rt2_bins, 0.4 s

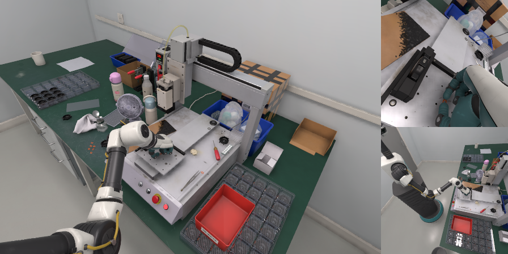R 511 -453 180, 0 0 -100, 67 -74 -1, 0, tips 17 35 106, 18 58 108, 6 44 68, -10 41 61, -22 40 55. Camera -66 -498 827, 75 -9 -65, -8 -100 5

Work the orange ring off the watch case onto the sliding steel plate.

0 128 128 126 128 128 128 255 128 128 128 128 128 128 128 128 128 128 128 128 128 128 128
